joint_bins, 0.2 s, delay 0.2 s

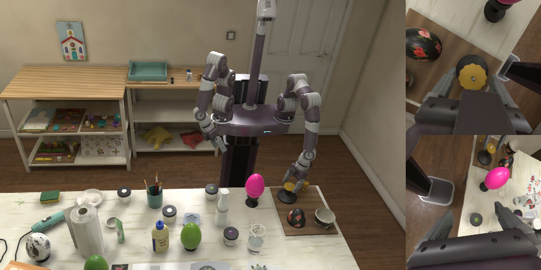R joints 38 2 26 131 48 43 -15, 288 -223 290, 18 51 -84, 87 31 38, 94. L joints 10 17 69 78 56 22 -133, 398 176 103, 11 -29 -95, -94 -33 0, 80. Torso joints 914. Base. Camera 1679 -464 1407, -80 8 -59, 7 100 5

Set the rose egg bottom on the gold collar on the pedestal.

128 128 128 128 128 128 128 255 129 120 117 142 118 131 140 216 128 128 128 128
